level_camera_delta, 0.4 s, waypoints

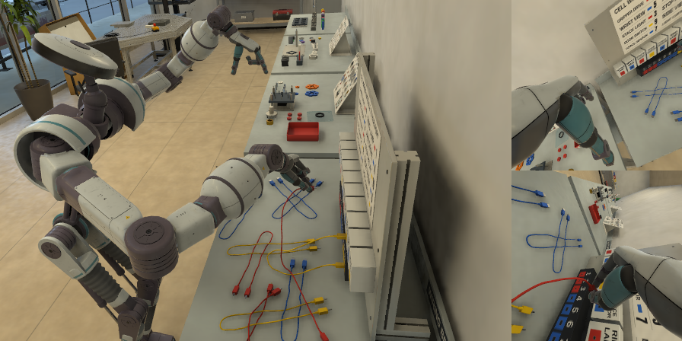R 133 767 1197, 64 77 -5, 14 -6 99, 1, tips 24 43 153, 26 72 154, 9 56 79. L -60 519 1754, 0 100 0, -99 0 14, 85, tips 21 14 152, 22 -129 153, 8 -54 93. Base. Camera 1830, -3 50 86, 100 6 0

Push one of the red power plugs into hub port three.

R560612562500500499499t504521493i502480492m500500500 L500500500500500500499t500500500i500500500m500500500 B500500500
